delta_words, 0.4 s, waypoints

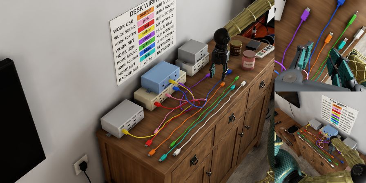R 372 1119 1542, -1 100 -1, 89 0 -46, 50. Camera 1211, -4 62 79, 100 6 0

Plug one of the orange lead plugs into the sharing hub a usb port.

R right 23 down 9 away 10 tipaway 1 cw 8
